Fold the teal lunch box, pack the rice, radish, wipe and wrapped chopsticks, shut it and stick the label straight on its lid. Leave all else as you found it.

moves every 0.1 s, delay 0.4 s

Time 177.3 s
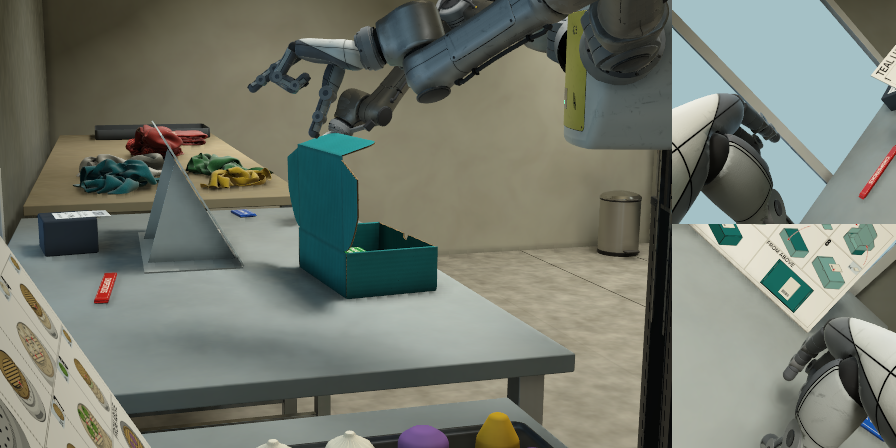C511 R486585802500600499409500459037t513514631i516588633m507547579r490543570e575478825 L477525603444583505579555472074t509510633i517388634m506452580r489457571e589472537

R502500498t499502500m500500497r500500497
R502500497t499501500m500500497r500500497
Rt499500500i500501500m500500497r500500497
Rt498491501i499508500m500500506r500500506
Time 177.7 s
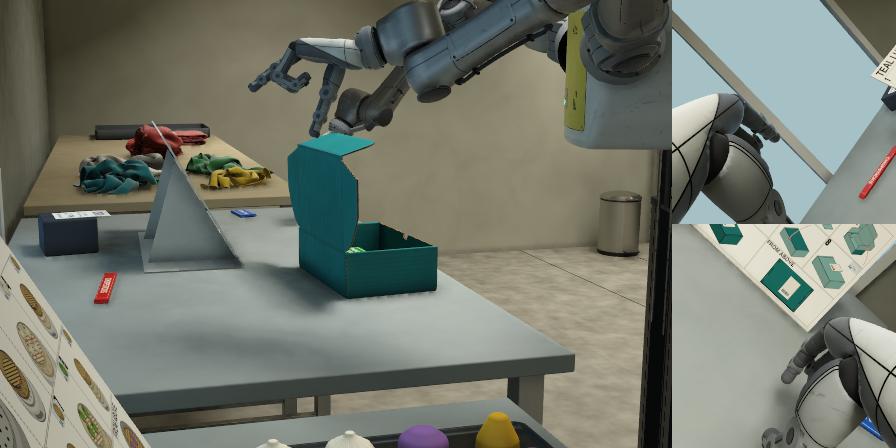C511 R486585803500600500409500459029t514519631i517582633m507547576r490544567e576478825 L477525603444583505579555471074t509510633i517388634m506452580r489457571e589472537

Rt499495501i500503500m500500505r500500505
Rt499501500i500498499m500501500r500501501
Rt500505499i501494499m500500497r500500497
Rt500505500m500500497r500500497
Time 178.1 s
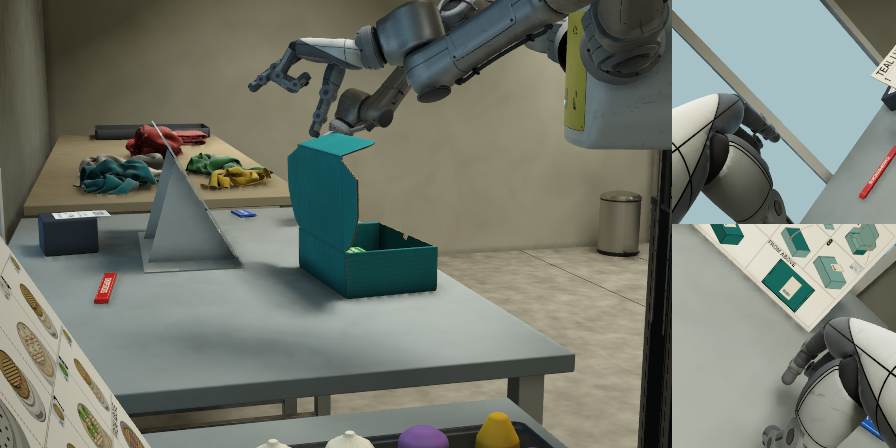C511 R487586802500600500409500459032t513518632i517585633m507547575r490544565e576479826 L477525603444583505579555471074t509510633i517388634m506452580r489457571e589472537

Rt499502500i500499500m500500497r500500497
Rt499492499i499509500m500500505r500500505 B501499500
Rt499491499 B507496500
Rt499493499 B516491500
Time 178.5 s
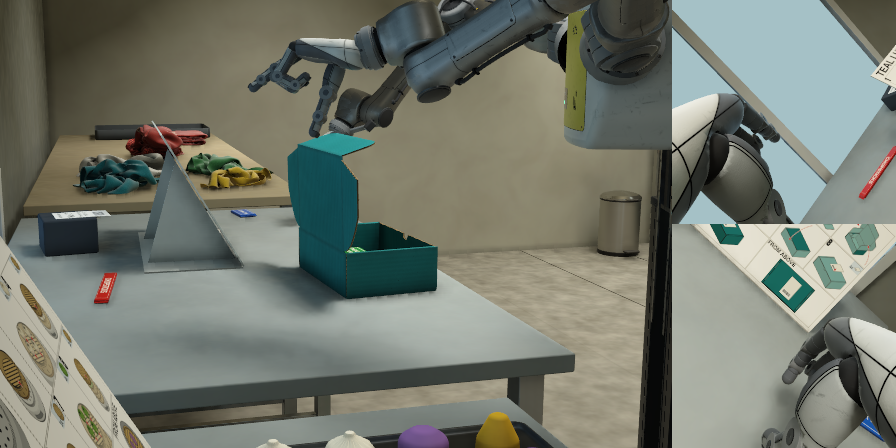C511 R487586802500600500409500459030t514518632i517582632m507547575r490544566e576479826 L477525603444583505579555471074t509510633i517388634m506452580r489457571e589472537

B526484500
B535479500
B543475500
B548472500
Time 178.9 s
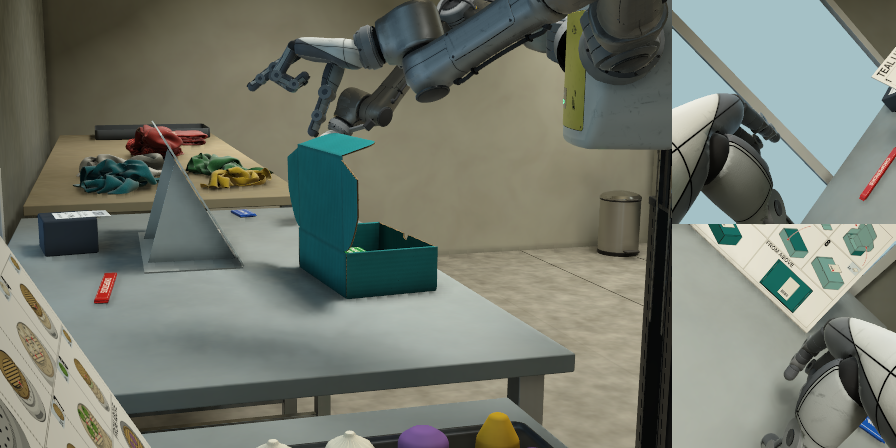C511 R484585804500600500409500459041t512511631i516590632m507547580r490544571e573479828 L475524605444583505578555472074t509510633i517388634m506453580r489457571e586472539

B551470500
B553469500
R502499500 B551470500
B547472500
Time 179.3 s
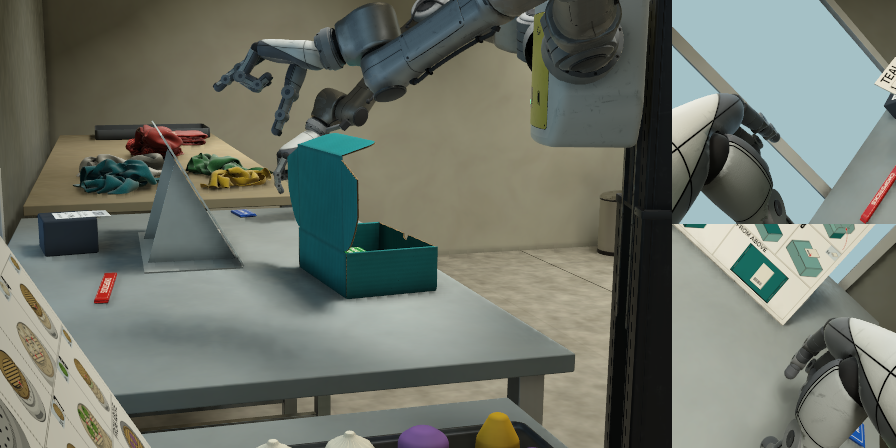C511 R466586817500600500409500459042t512511631i516591632m507547580r490544571e556479840 L457525618444583505579555471074t509510633i517388634m506453580r489457571e569473552

B543474499
B536479499
B527484500
B517490500
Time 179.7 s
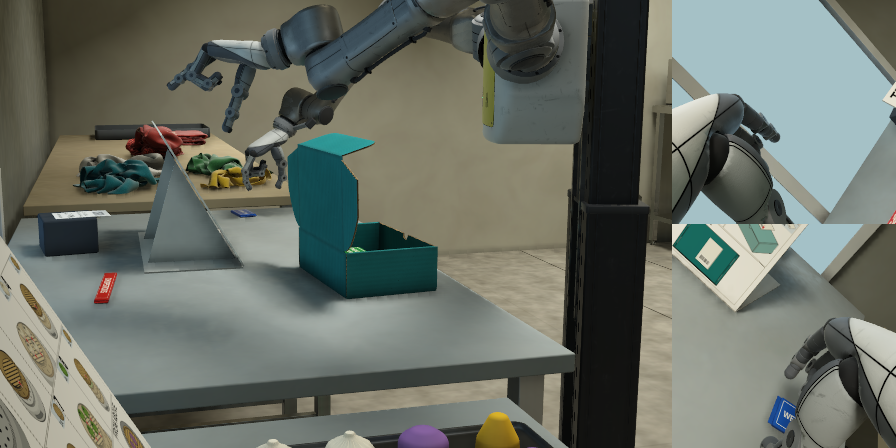C511 R445586832500600500409500459042t512511631i516591632m507547580r490544571e535479855 L436525633444583505579555471074t509510633i517388634m506453580r489457571e548472567

hold
hold
hold
hold
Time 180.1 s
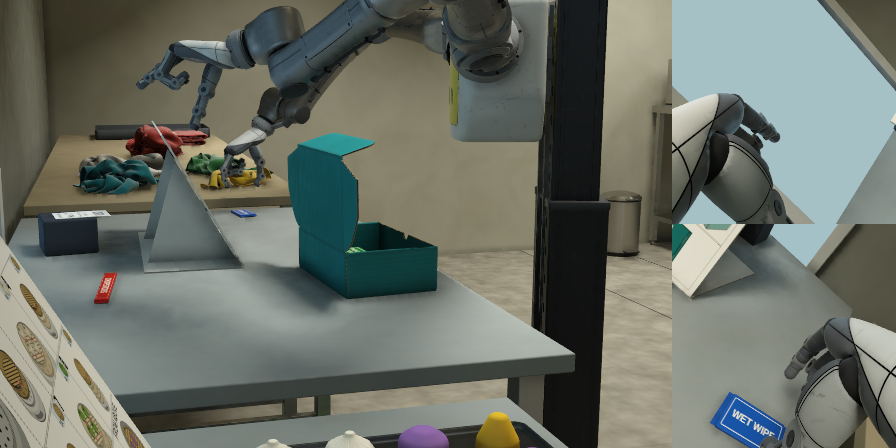C511 R434586841500600499409500459042t512511631i516591632m507547580r490544571e524479864 L424525642444583505579555471074t509510633i517388634m506452580r489457571e537472575

hold
hold
hold
hold
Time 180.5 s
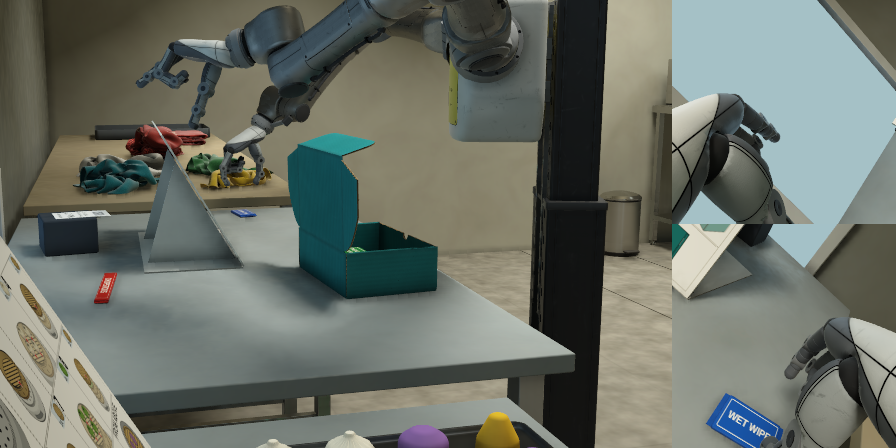C511 R435585840500600500409500459042t512511631i516591632m507547580r490544571e524479864 L425524641444583505578555471074t509510633i517388634m506453580r489457571e537472575

hold
hold
hold
hold
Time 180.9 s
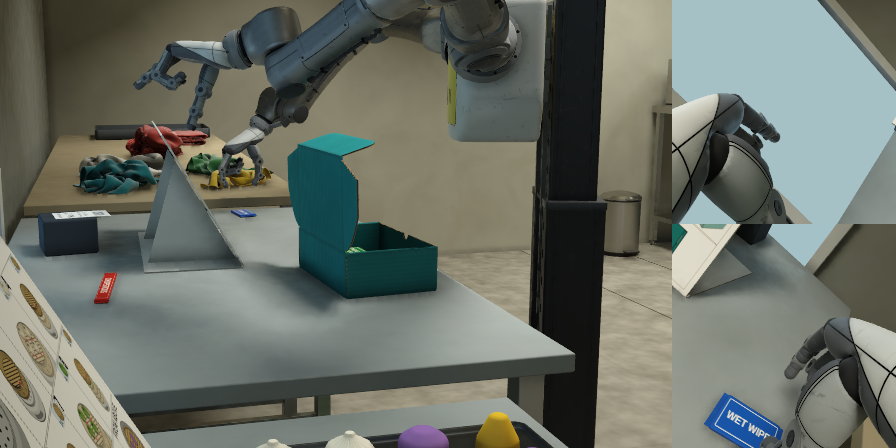C511 R434586841500600500409500459042t512511631i516591632m507547580r490544571e524479864 L425525641444583505579555471074t509510633i517388634m506453580r489457571e536472575

L498505501500499498500t500498501i500501501
L495511501500498497500t501496501i500504501
L493515501501496496500
L491518501501495495500t500499500i499500500
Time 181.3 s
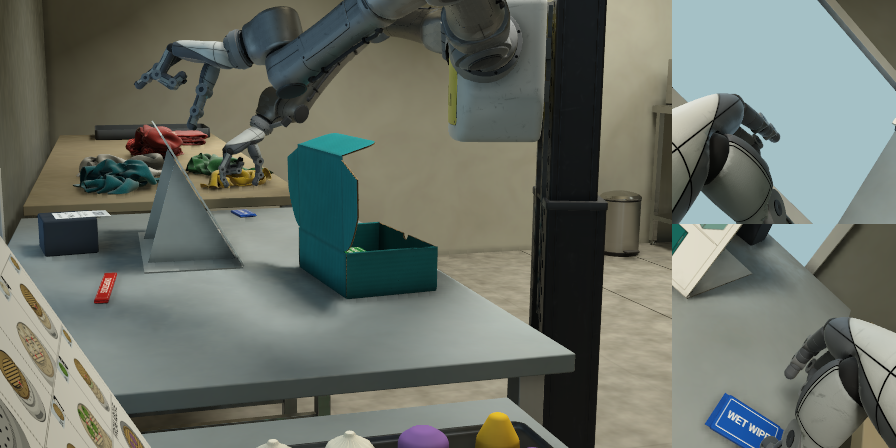C511 R434586840500600500409500459042t512511631i516591632m507547580r490544571e524479864 L424525641444583505579555471074t509510633i517388634m506453580r489457571e536472575

L491519501501496494500t500498500i499499499
L491519501501496494500i500499499
L491519501500495495500i500503500
L490519501500495495500t500497500i500504500
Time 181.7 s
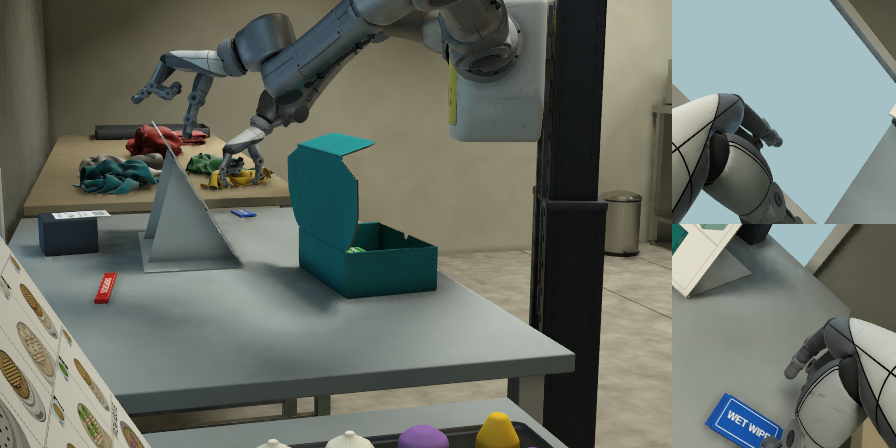C511 R434586840500600500409500459042t512511631i516591632m507547580r490544571e524479864 L421531642449586504583550476067t509507634i516395636m506453580r489457571e530475577

L490519502500495494500t501496500i500504500
L491519502500495494500t501496500i500504500
L491519501501496495500t500497500i500504500e480505509
L491519501501496495500t501496500i500504500
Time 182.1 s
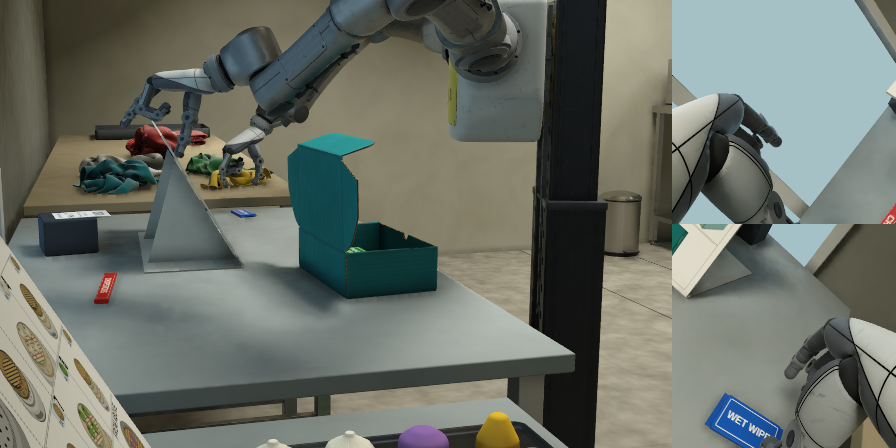C511 R434586840500600500409500459042t512511631i516591632m507547580r490544571e524479864 L417541642457590502589542482064t510505634i516396636m506453580r489457571e523478579

L491519501501495494500i500504500
L490519501500495494500t500496500i500504500
L490519501500496495500t501496500i500504499
L490519501501496495500i500504497
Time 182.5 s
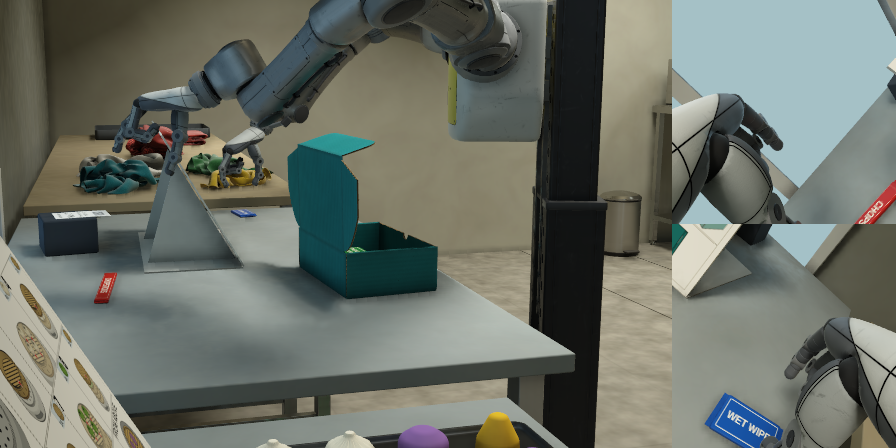C511 R434585841500600500409500459042t512511631i516591632m507547580r490544571e524479864 L412550643465594500593534489056t510500634i516402636m506453580r489457571e515480582

L491519501501495494500t501496499i500503496
L491519501500495494500t501496498i500504496
L490519501500495495500t501496496i500503496e480505515
L490519501501495495500t501496495i500504496
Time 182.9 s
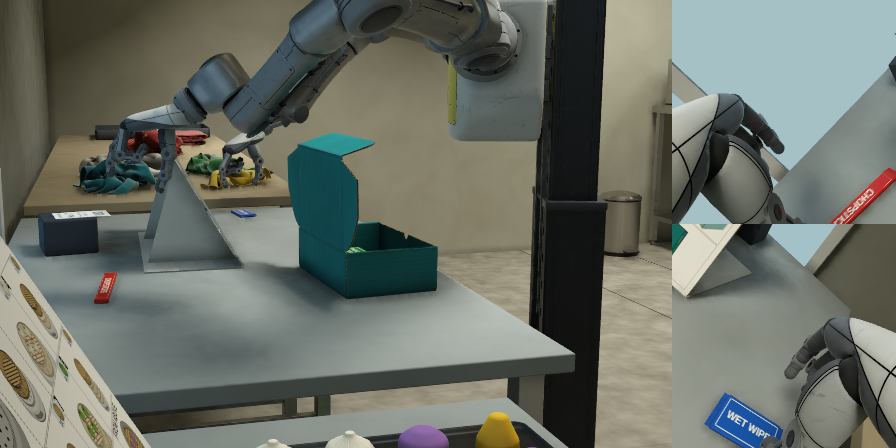C511 R434586841500600500409500459042t512511631i516591632m507547580r490544571e524479864 L408559643474597499596526496048t511494634i516407634m506453580r489457571e507483586

L490519501501496495500t501496495i500503496
L490519501500496494500t501495495i500504496
L491520501500495494500t501495495i500503497
L491519501501495495500t501496496i500504497
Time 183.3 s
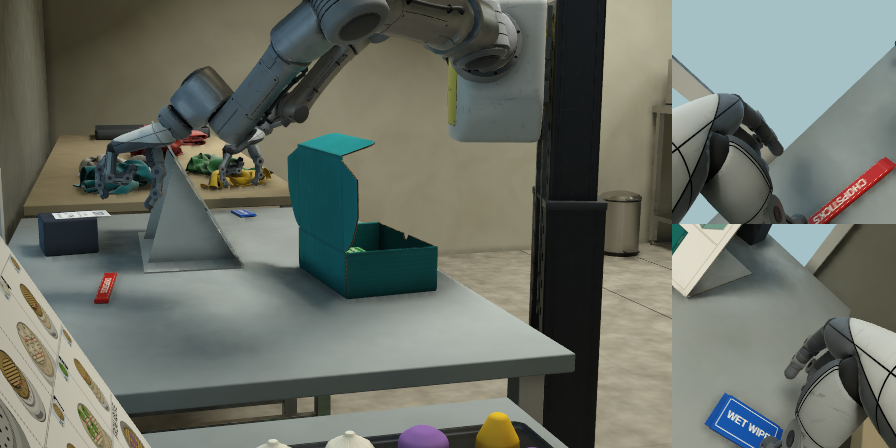C511 R434586841500600500409500459042t512511631i516591632m507547580r490544571e524479864 L404568644483599499598517503040t512489630i516412629m506453580r489457571e500486592

L491519501501496495500t501497497
L491518501500496495500i500503499
L492516501500496496500t500498499
L494512500500497497500t500497500i500502500
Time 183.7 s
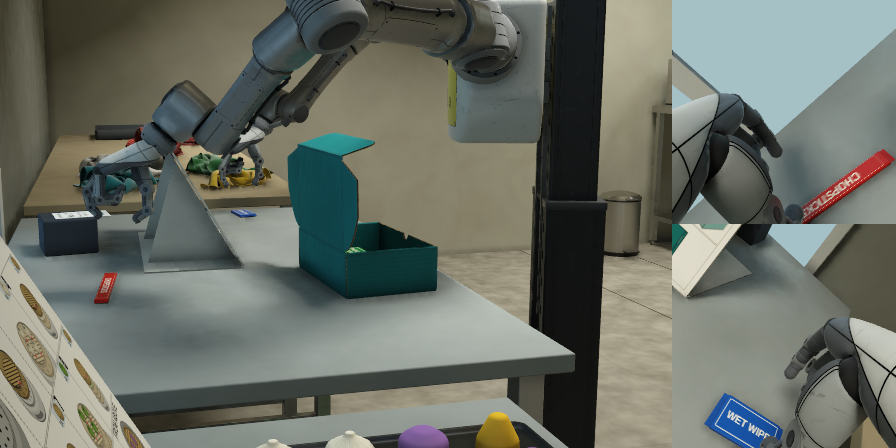C511 R434586841500600500409500459042t512511631i516591632m507547580r490544571e524479864 L399577644492600500599508510031t514483624i516417624m506453580r489457571e493489597

L497506500500498498500t500500501i500501500
Lt500497500i501504499m500500499r500499499
Lt500501500i500500501m500501500r500499500
Li500500501
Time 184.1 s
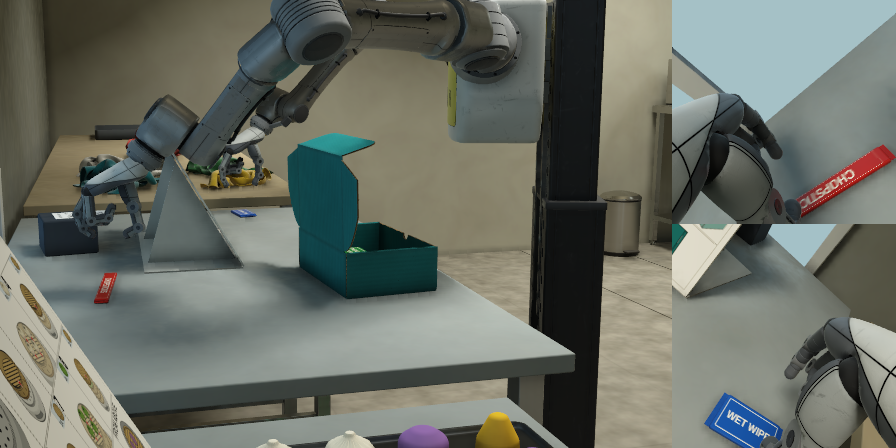C511 R434586841500600500409500459042t512511631i516591632m507547580r490544571e524479864 L396584644499600500599501515028t515481622i517420623m506453580r489457571e488492602

Lt500499500i499498501m500500501
hold
hold
L500499499
hold
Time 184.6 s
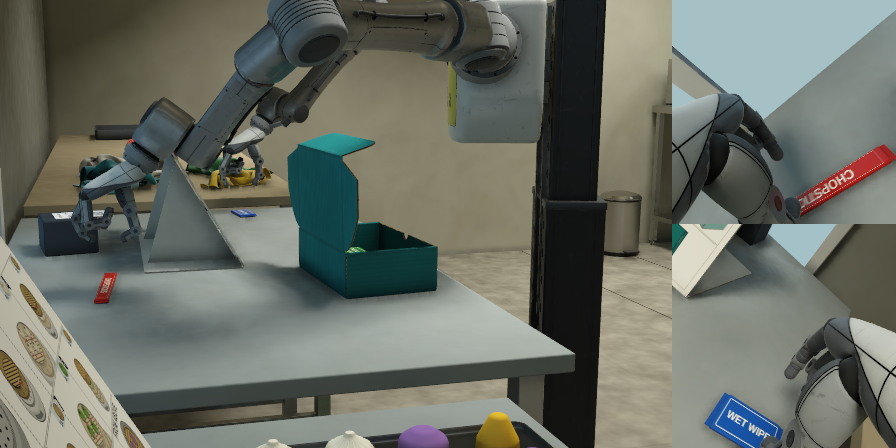C511 R434586841500600500409500459042t512511631i516591632m507547580r490544571e524479864 L395585645500600500599500516026t515480622i517421624m506453580r489456571e487493604

hold
hold
R503509499 L501509500e495505505
R504520500e497511500 L501520500e494513508
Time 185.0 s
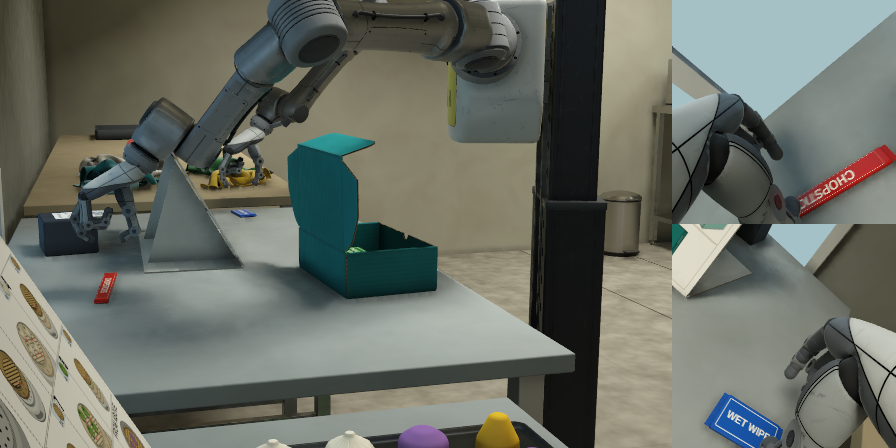C511 R434586841500600500409500459042t512511631i516591632m507547580r490544571e524479864 L395585644500600500599500516025t515478622i517421624m506453580r489456571e487493604

R504527500e499530504 L500527500e494520507
R504530499t500501500i500499500e504537506 L500530499e494524508
R505528501t500501499e503533504 L500530499e494524509
R504522500500501501500t500501498i500498498 L500526499
R503515500t500502500i500498500e498517499 L501521499
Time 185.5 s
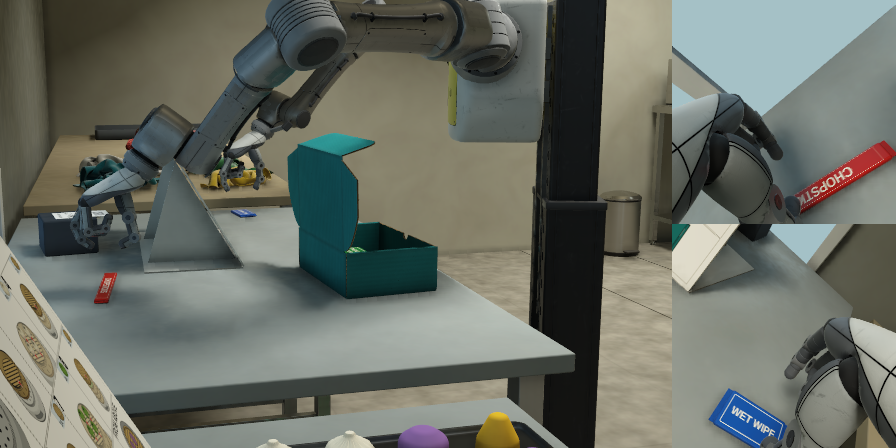C511 R435591841500600500409500459042t512511631i516591632m507547580r490544571e524486865 L395591644500600500599500516025t515478622i517421624m506453580r489456571e485497606

R502508500t500506500i500494499m500500498r500500498 L501514499
R501505499t501502497i500498497m499500500r500499500 L501508500
R502505499t500502498i500501500m500500501
R502504499t500504499i501497500m500500499r500500499
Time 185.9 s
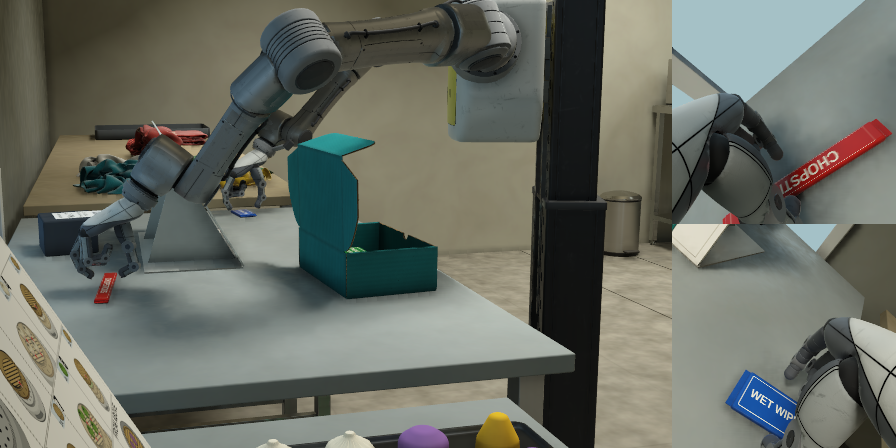C511 R436603841500600500408500460040t513512629i516589631m507547580r490544571e526497867 L394604644500600500599500516025t515478622i517421624m506453580r489456571e484506608

R501504499t500510499i501490498m501500496r500500497
R501505500t501513498i502487497r500500497
Rt500512498m500500497r500500497 Lt501496500i501504500
Rt500509498i501495498m500500497r500500497 Lt501493500i501507500
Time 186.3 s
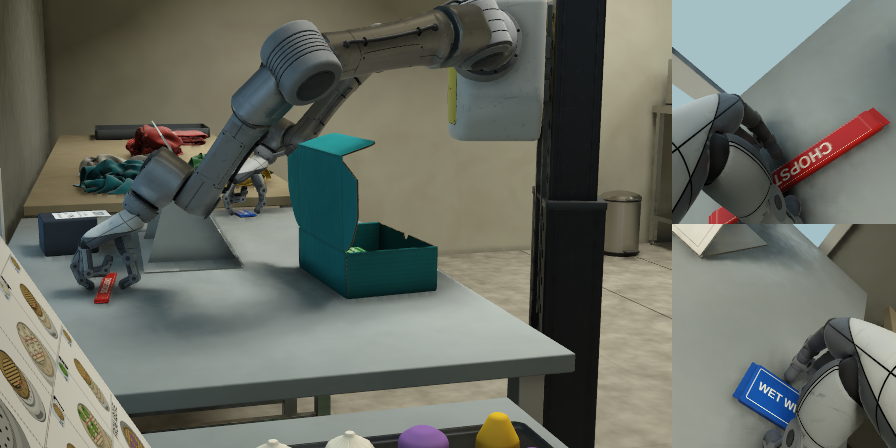C511 R436605841500600500408500460035t513515628i516586629m506547580r490543571e526499867 L394606644499600500599501516025t515478622i517420624m506453580r489456571e484508609

Rt500509498m500500497r500500497 Lt501490500i501510500
Rt500509498i500495497m500500497r500500497 Lt502489500i501511500
Rt501513496i501488493m500500497r500501497 Lt502489500i501512500
R501502499t501516494m500500497r500501497 Lt500497499i500503499
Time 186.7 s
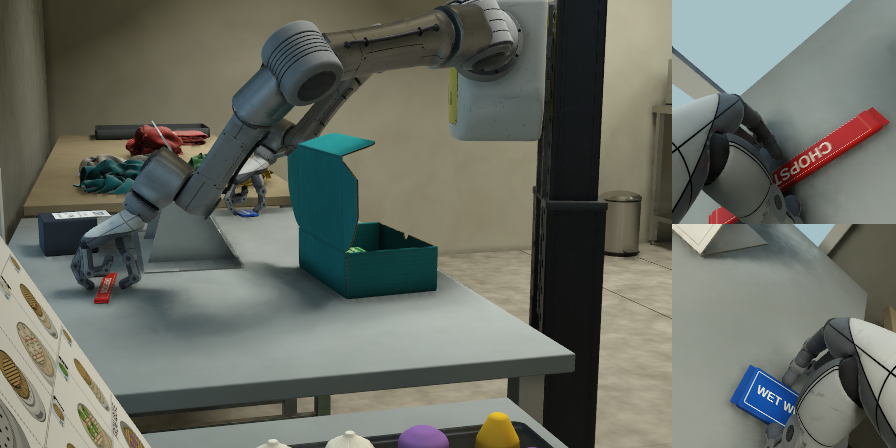C511 R436605841500600500408500460025t514520626i518577627m507547576r490543567e525499866 L394607644499600500599501516023t515476622i517422624m506453580r489456571e484508609

Rt502515495m500500497 L502502499t500494497i501506497m500500497r500500498
Rt501514496i502489496m500501497r500501498 Lt501490496i502510495r500500497
Rt501514497 Lt501489497m500500496r500500497
Rt501513497r499502499 Lt501489497i502511496m500500497r500500497
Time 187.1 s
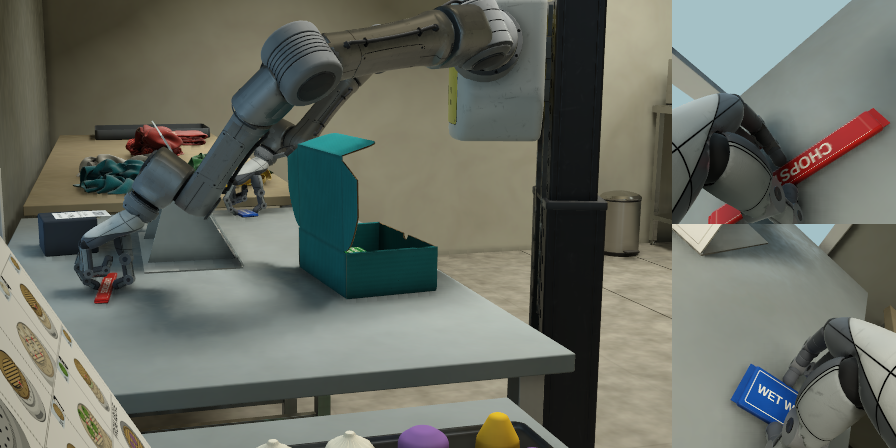C511 R436606841500600500408500460025t515521625i517577625m507547572r490544564e525499866 L394606644499600500599501516009t517467623i518431624m506453580r489456571e484508609

Rt501513497 Lt501489497m500500497r500500497
Rt501513497 Lt501490497m500500497r500500497
Rt501513497 Lt501490497m500500497r500499497
R501497499t501513497 L502498499t501489497m500500497r500499497
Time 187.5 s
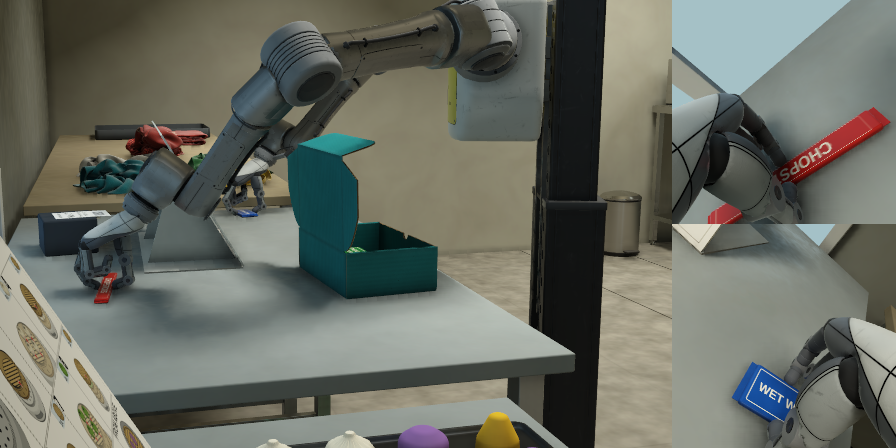C511 R436606841500600500408500460024t515522623i517577624m507548568r490545561e525500866 L394607644499600500599501516008t517466622i518431623m507453576r489456568e484508608

R501493499t501513497 L502494499t501489497m500500497r500499497
R501486499t500513497 L501486499t501489496m500500497r500499497
R502478499t500513497 L501478499t501489496m500499497
R502470499t500513497 L502470498t501489496r500499498
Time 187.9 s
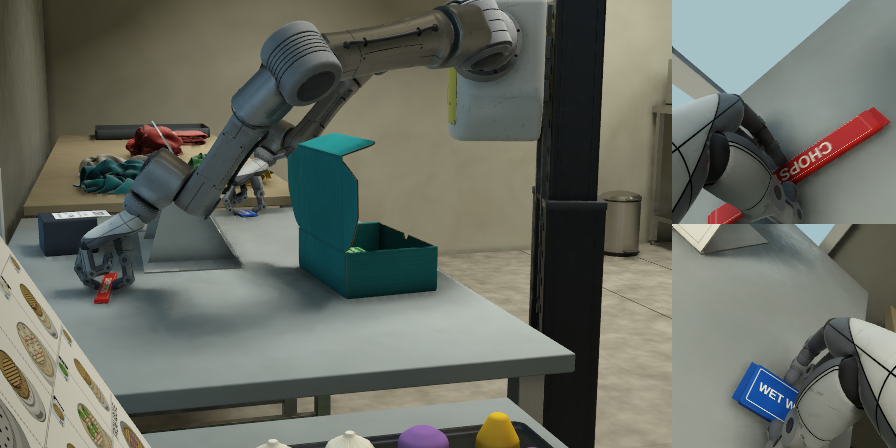C511 R436606841500600500408500460024t515522623i517577624m507548568r489546560e526500866 L394607644500600500599500516008t517466622i518432623m507453572r489455564e484508608

R502463499t500513497 L503463496t501489496r500499499
R502459496t500513497 L504459492t501489497e506470491
R501459491500502500500t500513497 L507456488500500500500t501489497e510467489
R501467480500504499500t500513497 L512456484500501502500t501489497e517470483
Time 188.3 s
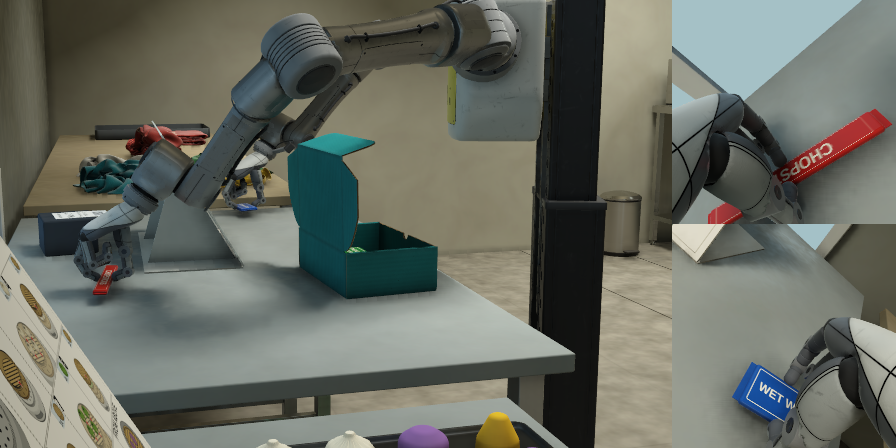C511 R436601841500600500408500460024t515522622i517577624m507548568r489546560e526495867 L394602644500600500599500516008t517466622i518432623m507452569r489454561e485504607

R501477467500507499500t500513497 L519457481501502504500t501489496e525474477
R500485462500509500500t500513498 L521463482501502505500t501489496
R500494466500509500500t500513498 L520474485500501504500t501489496
R499498469500508500500t500512498i502487496 L518480487500501504500t501489496
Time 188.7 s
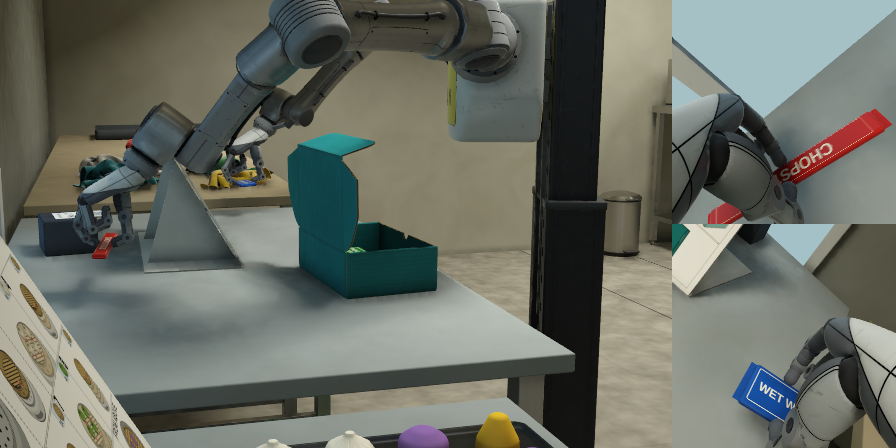C511 R436582839499600500407499462024t515522622i517577624m507548568r489546560e530481868 L396582640498600500599502516008t517466622i518432623m507452568r489453560e491489599

R499500470500507500500t500512498 L517481488501502504500t501489496
R500500470500507501500t500512497 L518481488501502504500t501489496
R501499470500507501500t500512497 L518481488500502504500t501489497
R501499470500507500500t500512497e483507492 L518480488500501504500
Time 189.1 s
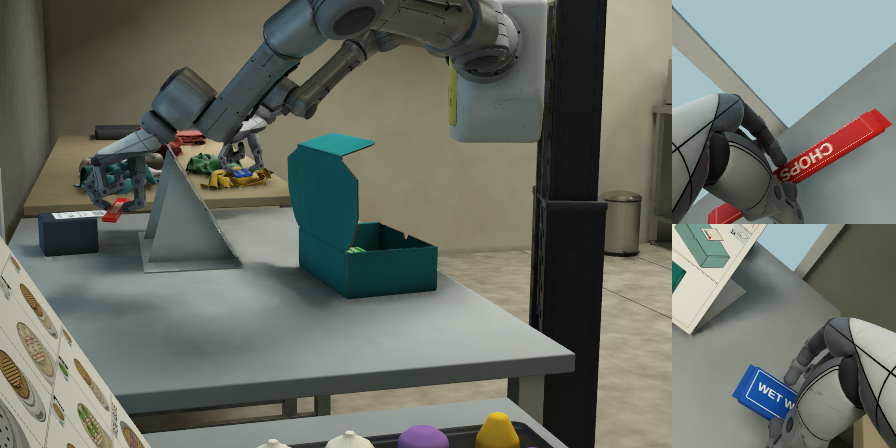C511 R436577824500600500403500474023t515524622i517577624m507548568r489546560e530487868 L404568633491600500599509514008t517466622i518432623m507452568r489453560e503482589

R500499471500507500500t500512497 L517480488501501504500
R500499471500507500500t499512498 L516483489501501504500
R500500471500507500500t499512498 L515485490500501504500
R500499472500506500500t499512498i502487495 L514485491500502503500
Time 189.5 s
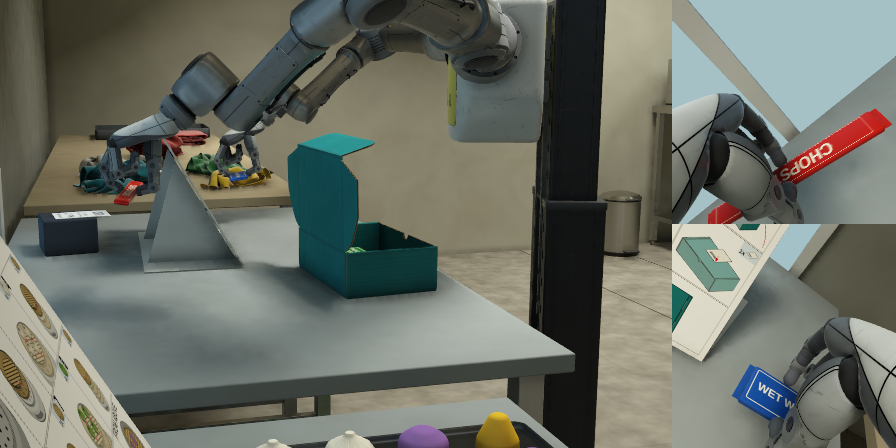C511 R435577813500600500401500484022t515524622i518577624m507548568r489546560e526492867 L411561628485599501598515511008t517466622i518432623m507452568r489453560e512479584

R501499472500507500500t499512497 L513485492500502503500
R501499470500508500500t499512497e478508483 L512487493500501503500
R500500466500508500500t499512497e472509477 L510489494501501502500
R499499471500506500500t499512497 L507492496
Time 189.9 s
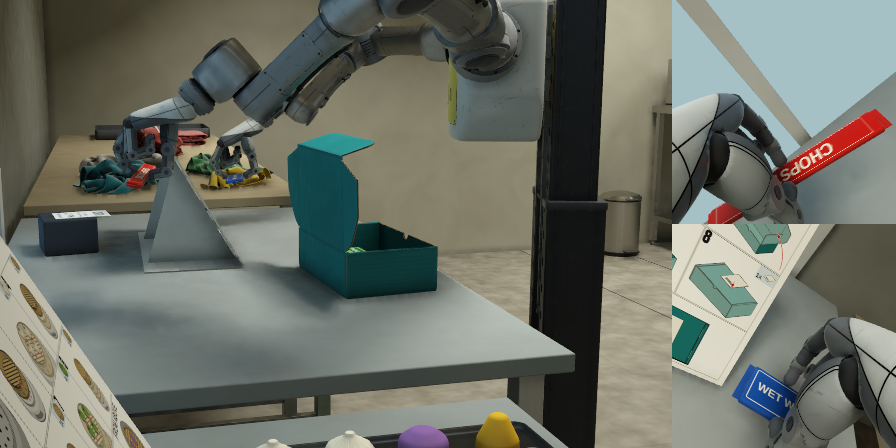C511 R435577798500600500400500496022t515524623i518577624m507548568r489546560e516496861 L418552623478598502597522510008t517466622i518432623m507452568r489453560e525475578

R500499486500503500500t499512497 L503496498500500501500
Rt499512497
Rt499511497
Rt499512497
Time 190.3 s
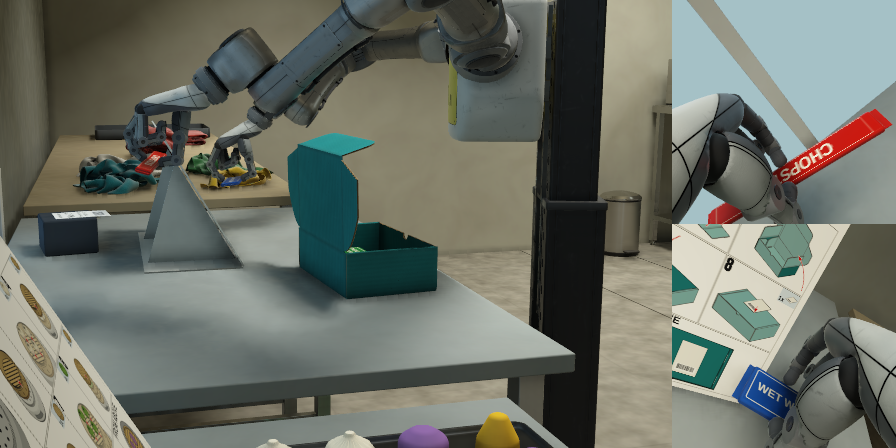C511 R435577784500600500400500508022t515524622i518577624m507548568r489546560e507500853 L422547620475597503596525508008t517466622i518432623m507452568r489453560e531474577

Rt499512497
Rt499512498
R501499502t499512498
Rt499512497
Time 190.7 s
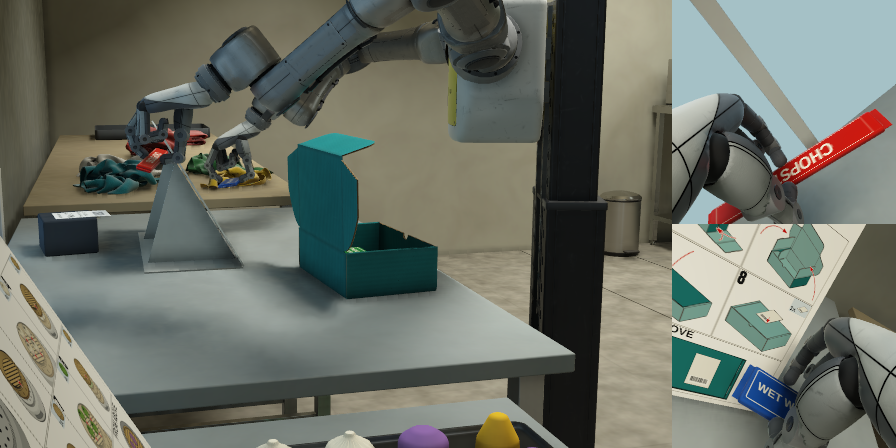C511 R434577782500600500400500509023t515524622i518577624m507548568r489546560e506500853 L422547620474596503596526508008t517466622i518432623m507452568r489453560e532474576

Rt499512497
R501499501t499512497
Rt499512498
Rt499512498
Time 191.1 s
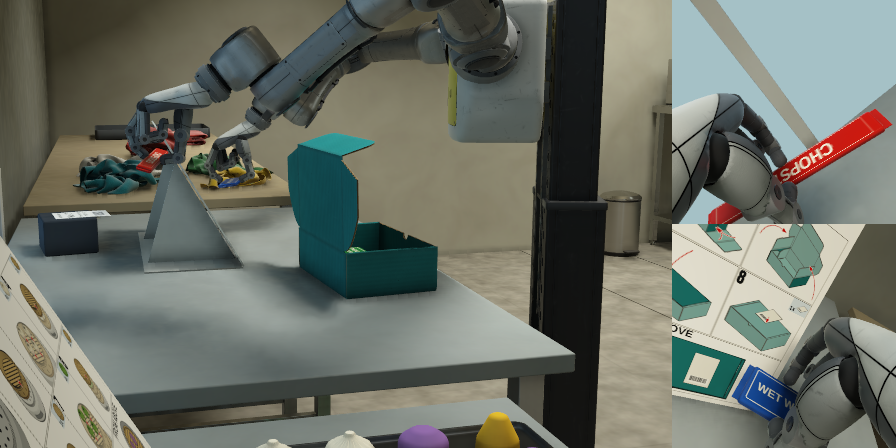C511 R434577783500600500400500509023t515524623i518577624m507548568r489546560e507500853 L422547619474596503596526508008t517466622i518432623m507452568r489453560e532474576

Rt499512498 B494501506
Rt499512497 B483502515
Rt499512497 B471503526
Rt499512497 B461504536
R504496499501500501500t499512497 B452505544
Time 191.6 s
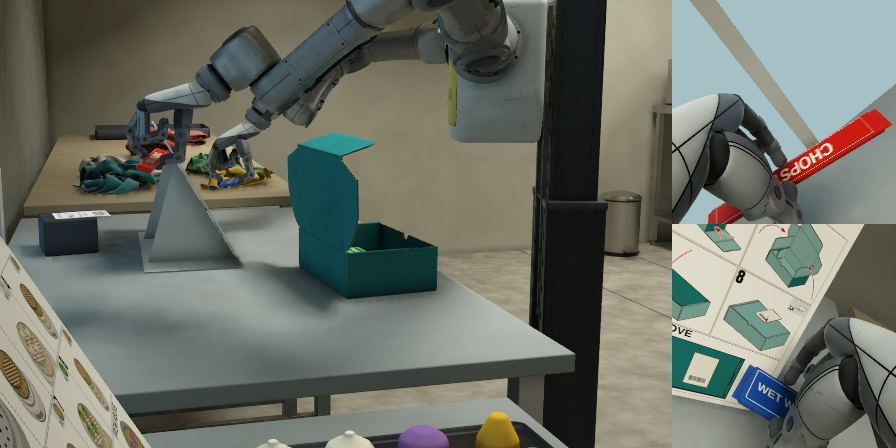C511 R434577783500600500400500509023t515524623i518577624m507548568r489546560e507500852 L422547619474597503596526508008t517466622i518432623m507452568r489453560e533474576

Rt499512498 B444506551
Rt498512498 B439506556
R501500501t498512498 B436506559
Rt499512497 B436505559
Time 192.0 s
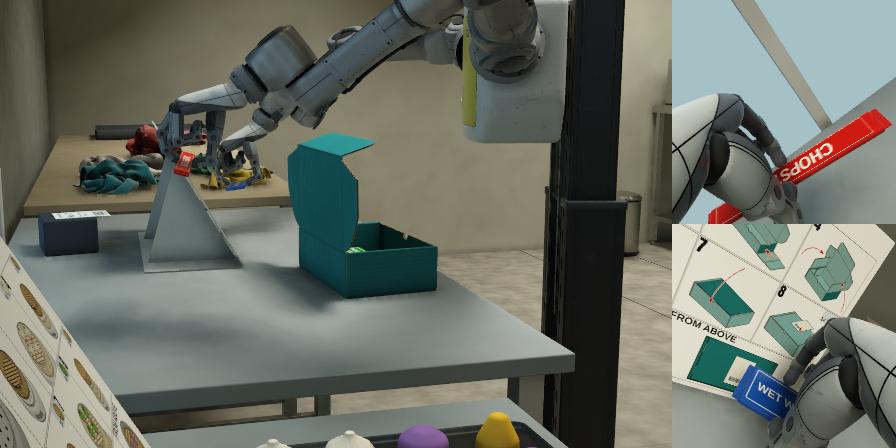C511 R444577766500600500400500500022t515524623i518577624m507548568r489546560e510500840 L446547602474597500595526517008t517466622i518432623m507452568r489453560e566474568

Rt499512497 B438505557
Rt499512497 B442505553
Rt498512497 B449505547
Rt498512498 B457505540
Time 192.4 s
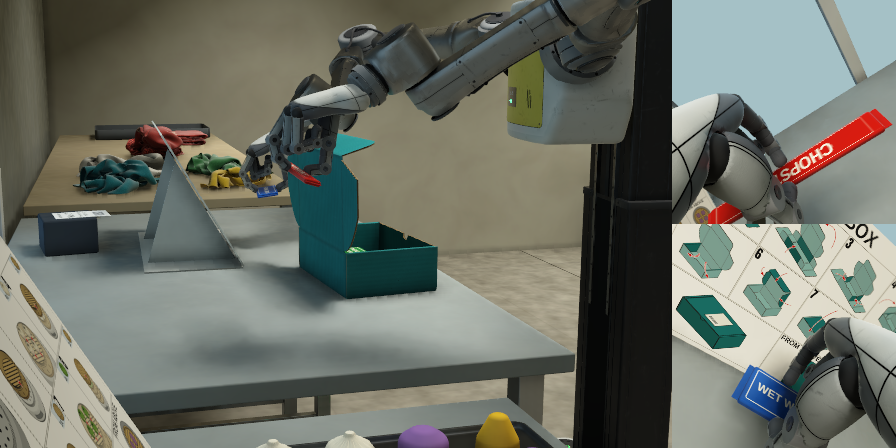C511 R465577736500600501401500483022t515524623i518577624m507548568r489546560e517500820 L496547575474596496591526533008t517466622i518432623m507452568r489453560e620474562

Rt498512498 B468504530
Rt498512498 B479503519
Rt498512497i502486495 B491501509
Rt498512497
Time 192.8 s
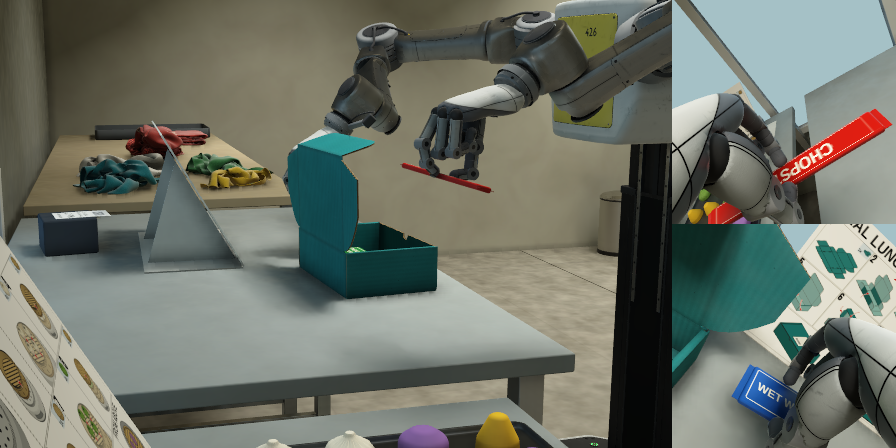C511 R488577713500600501405500468022t515524623i518577624m507548568r489546560e526500805 L543547559475596492585526546008t517466622i518432623m507452568r489453560e664474564

Rt498512497
Rt498512497
Rt498512497
Rt498512497 L504498502500500500500t501489496i501510497
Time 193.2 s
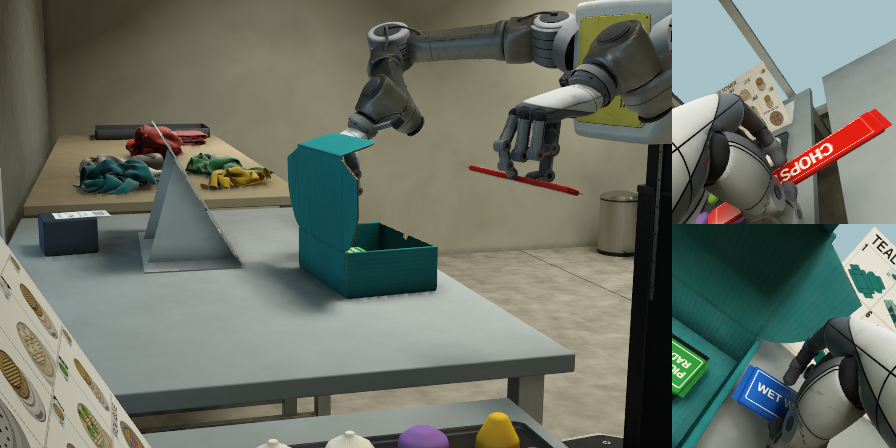C511 R496577707499600501407500463022t515524623i518577624m507548568r489546560e529500801 L559547555475596491582526551008t517466622i518432623m507452568r489453560e675474566

Rt498512498
Rt498511498i502487495
Rt498512497
Rt498512497i501486495
